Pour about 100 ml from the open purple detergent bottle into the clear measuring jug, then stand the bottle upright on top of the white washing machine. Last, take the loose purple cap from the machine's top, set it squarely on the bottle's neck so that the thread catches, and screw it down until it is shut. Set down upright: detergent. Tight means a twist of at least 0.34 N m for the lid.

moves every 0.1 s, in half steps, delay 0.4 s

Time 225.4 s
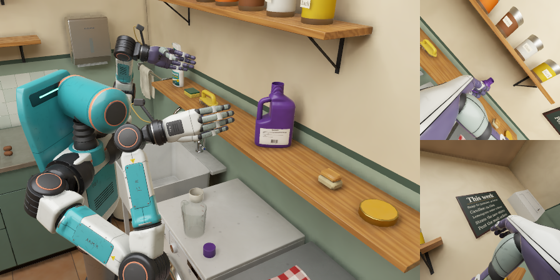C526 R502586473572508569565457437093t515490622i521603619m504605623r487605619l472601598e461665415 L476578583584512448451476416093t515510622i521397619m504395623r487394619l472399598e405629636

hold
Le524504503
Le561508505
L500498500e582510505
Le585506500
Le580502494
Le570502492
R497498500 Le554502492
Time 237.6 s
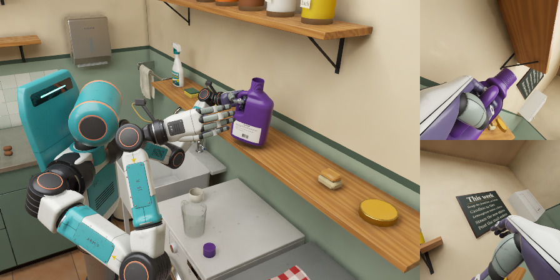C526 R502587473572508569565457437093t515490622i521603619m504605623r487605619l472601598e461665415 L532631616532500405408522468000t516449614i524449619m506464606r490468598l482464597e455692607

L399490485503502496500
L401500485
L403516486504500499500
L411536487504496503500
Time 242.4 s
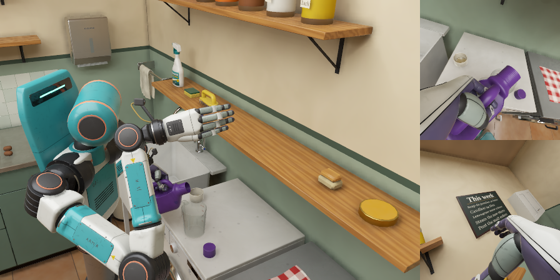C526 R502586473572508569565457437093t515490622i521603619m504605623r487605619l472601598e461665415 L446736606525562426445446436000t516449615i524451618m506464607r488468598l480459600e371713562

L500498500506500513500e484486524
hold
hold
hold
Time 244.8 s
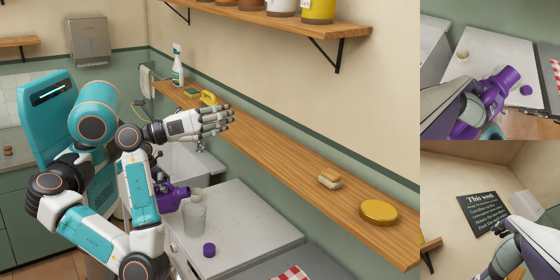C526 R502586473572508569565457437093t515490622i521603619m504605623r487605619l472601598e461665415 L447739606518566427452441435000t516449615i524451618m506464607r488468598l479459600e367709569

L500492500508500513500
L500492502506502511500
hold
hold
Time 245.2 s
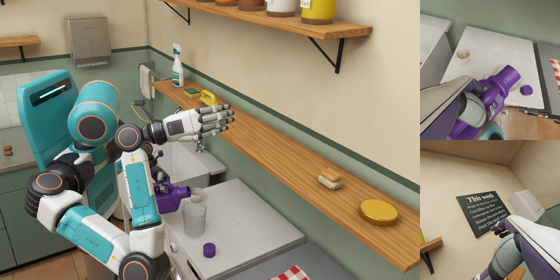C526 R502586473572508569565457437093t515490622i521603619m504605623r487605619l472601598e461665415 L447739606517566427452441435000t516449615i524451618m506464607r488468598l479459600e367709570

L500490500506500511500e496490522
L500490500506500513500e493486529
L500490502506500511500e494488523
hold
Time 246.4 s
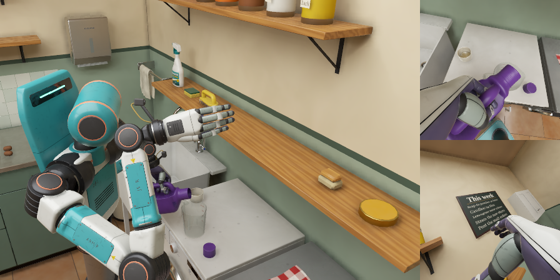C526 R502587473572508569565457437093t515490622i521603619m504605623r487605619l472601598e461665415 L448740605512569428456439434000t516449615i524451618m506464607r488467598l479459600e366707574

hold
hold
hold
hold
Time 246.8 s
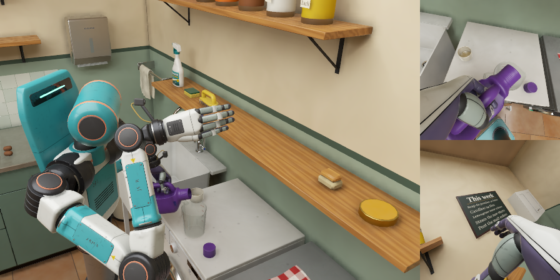C526 R502586473572508569565457437093t515490622i521603619m504605623r487605619l472601598e461665415 L448740605511569428457438434000t516449615i524451618m506464607r488467598l479459600e365706576

hold
L500492500506500511500
L500494500508500513500
hold
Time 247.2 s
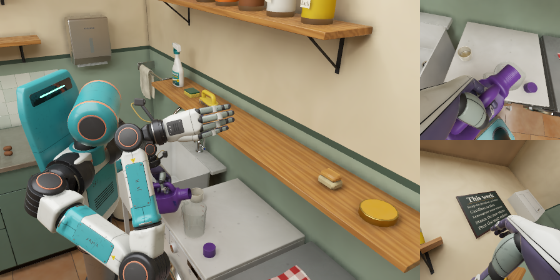C526 R502586473572508569565457437093t515490622i521603619m504605623r487605619l472601598e461665415 L448740605511569428457438434000t516449615i524451618m506464607r488467598l479459600e365706576

L498490502505500509500
hold
hold
hold
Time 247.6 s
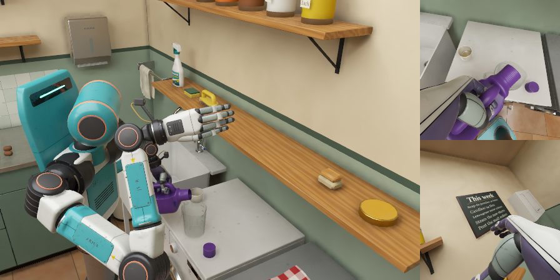C526 R502586473572508569565457437093t515490622i521603619m504605623r487605619l472601598e461665415 L448740605510570429459438433000t516449615i524451618m506464607r488467598l479459600e366706577

hold
hold
hold
hold
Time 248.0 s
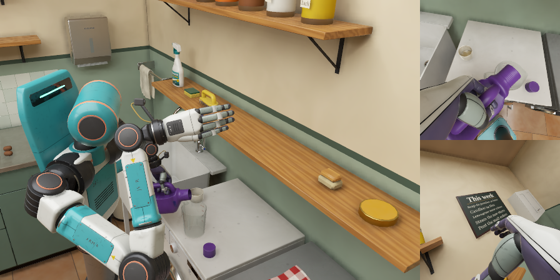C526 R502586473572508569565457437093t515490622i521603619m504605623r487605619l472601598e461665415 L448740605509570429459437434000t516449615i524451618m506464607r488467598l479459600e366706577

L500492500506502511500e500488526
L502494500506502515500e498484536
L500492502506500513500
hold
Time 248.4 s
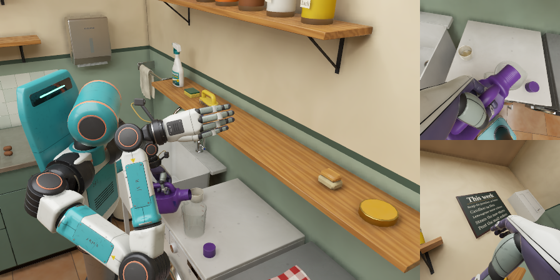C526 R502586473572508569565457437093t515490622i521603619m504605623r487605619l472601598e461665415 L448740605509570429459437434000t516449615i524451618m506464607r488467598l479459600e366706577

L498490500
hold
hold
hold
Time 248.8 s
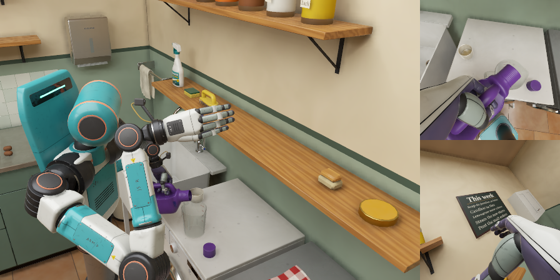C526 R502586473572508569565457437093t515490622i521603619m504605623r487605619l472601598e461665415 L449741605506570429461436434000t516449615i524451618m506464607r488467598l479458600e366704580

hold
hold
hold
L500488502507500509500
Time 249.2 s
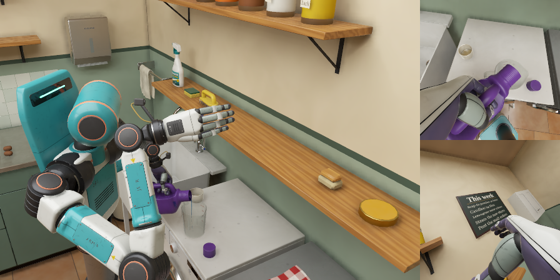C526 R502586473572508569565457437093t515490622i521603619m504605623r487605619l472601598e461665415 L449741605506570429461436433000t516449615i524451618m506463607r488467598l479458600e366704580

L502486502506500511500
L500486500
hold
hold
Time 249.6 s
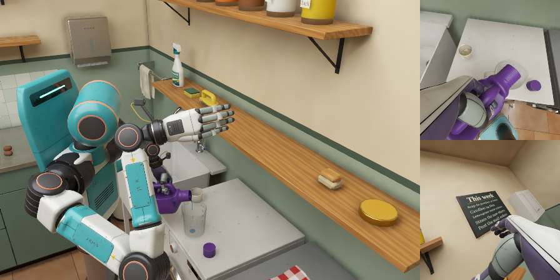C526 R502586473572508569565457437093t515490622i521603619m504605623r487605619l472601598e461665415 L449741605506570429461436433000t516449615i524451618m506463607r488467598l479458600e366704580

hold
hold
hold
hold
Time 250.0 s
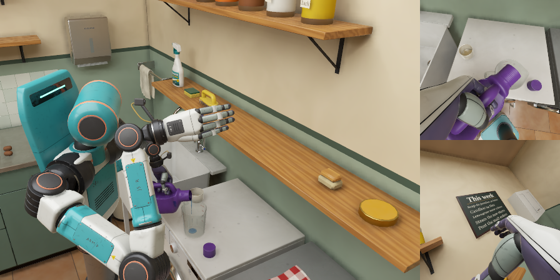C526 R502586473572508569565457437093t515490622i521603619m504605623r487605619l472601598e461665415 L449740605505571429462436433000t516449615i524451618m506463607r488467598l479458600e366704581

hold
hold
L500488502505500509500e500486526
L500486502506500511500e498482534
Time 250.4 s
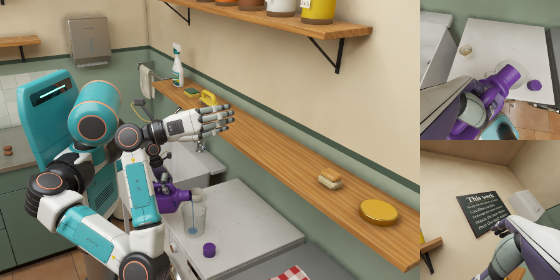C526 R502586473572508569565457437093t515490622i521603619m504605623r487605619l472601598e461665415 L449740605505571429462436433000t516449615i524451618m506463607r488467598l479458600e366704581

L500488502e499486528
hold
hold
hold
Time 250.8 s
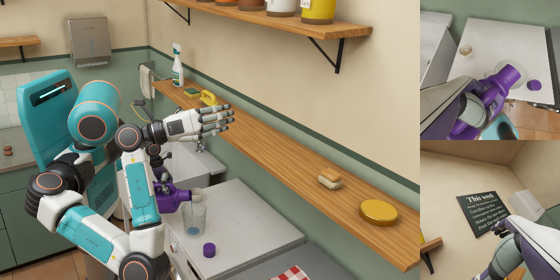C526 R502586473572508569565457437093t515490622i521603619m504605623r487605619l472601598e461665415 L449740605505571429462436433000t516449615i524451618m506463607r488467598l479458600e366703582

hold
hold
hold
hold
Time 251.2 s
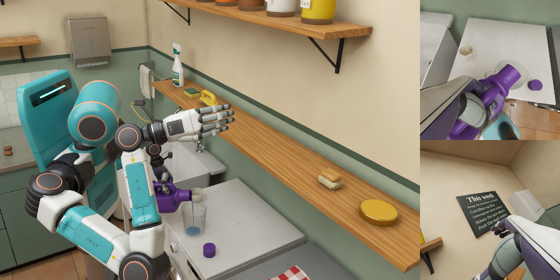C526 R502586473572508569565457437093t515490622i521603619m504605623r487605619l472601598e461665415 L449740605504571430463436433000t516449615i524451618m506463607r488467598l479458600e365702584

hold
hold
hold
hold
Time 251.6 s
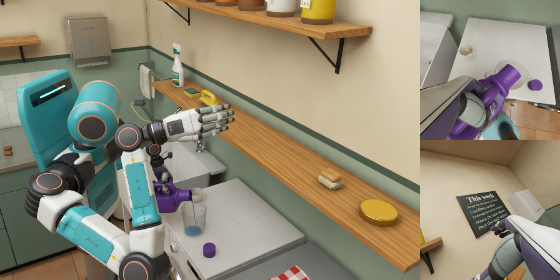C526 R502586473572508569565457437093t515490622i521603619m504605623r487605619l472601598e461665415 L449740605504571430463436433000t516449615i524451618m506463607r488467598l479458600e365702584

hold
hold
hold
hold
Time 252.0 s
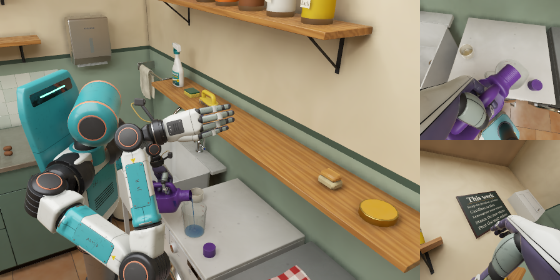C526 R502586473572508569565457437093t515490622i521603619m504605623r487605619l472601598e461665415 L449740605504571430463436433000t516449615i524451618m506463607r488467598l479458600e365702584

hold
hold
hold
hold
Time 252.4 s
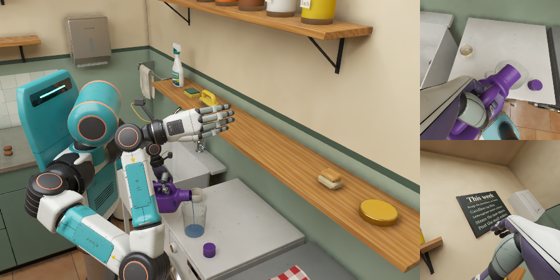C526 R502586473572508569565457437093t515490622i521603619m504605623r487605619l472601598e461665415 L449740605504571430463436433000t516449615i524451618m506463607r488467598l479458600e365702584

hold
hold
hold
hold
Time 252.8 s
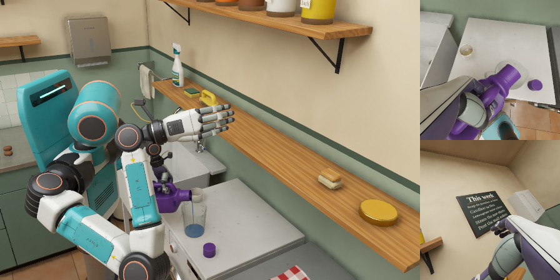C526 R502586473572508569565457437093t515490622i521603619m504605623r487605619l472601598e461665415 L449740605504571430463436433000t516449615i524451618m506463607r488467598l479458600e365702584

hold
hold
L493488503503500496500
L487486504500500486500
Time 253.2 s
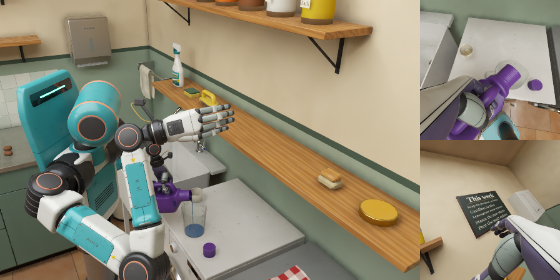C526 R502586473572508569565457437093t515490622i521603619m504605623r487605619l472601598e461665415 L449740605504571430463436433000t516449615i524451618m506463607r488467598l479458600e365702584

L483488503499500480500
L486488502501500482500
L491490503503500492500
hold
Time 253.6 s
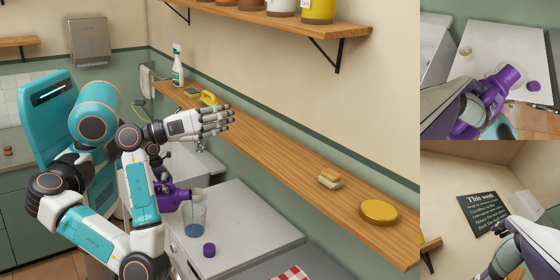C526 R502586473572508569565457437093t515490622i521603619m504605623r487605619l472601598e461665415 L449739606508570429460437433000t516448615i524451618m506463607r488467598l479458600e364702582

hold
hold
hold
L498490500
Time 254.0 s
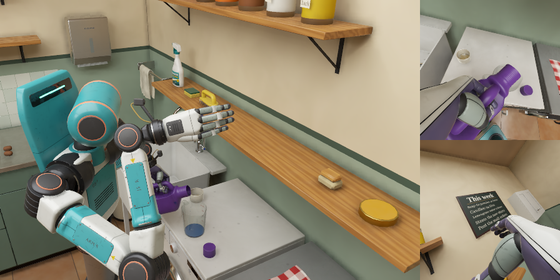C526 R502586473572508569565457437093t515490622i521603619m504605623r487605619l472601598e461665415 L447739606518566428451442435000t516448615i524451618m506463607r488467598l479458600e361702574

hold
hold
hold
hold
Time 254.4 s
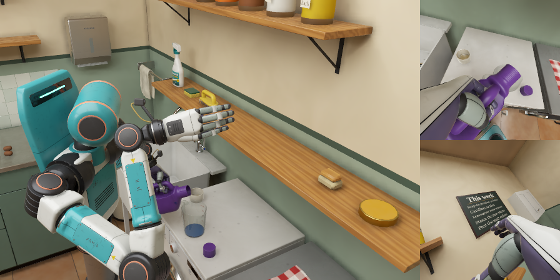C526 R502586473572508569565457437093t515490622i521603619m504605623r487605619l472601598e461665415 L447739606518566427451442435000t516448615i524451618m506463607r488467598l479458600e361702574

hold
hold
hold
hold
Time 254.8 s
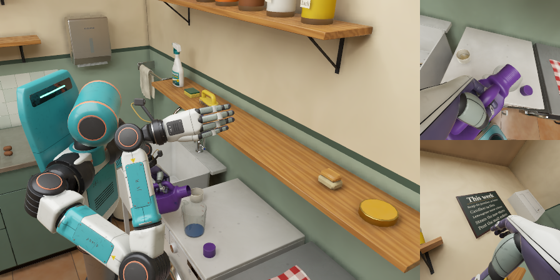C526 R502586473572508569565457437093t515490622i521603619m504605623r487605619l472601598e461665415 L447739606518566427451442435000t516448615i524451618m506463607r488467598l479458600e361702574

hold
hold
hold
hold
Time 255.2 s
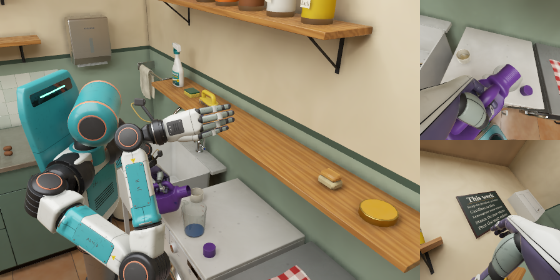C526 R502586473572508569565457437093t515490622i521603619m504605623r487605619l472601598e461665415 L447739606518566427451442435000t516448615i524451618m506463607r488467598l479458600e361702574

hold
hold
hold
hold
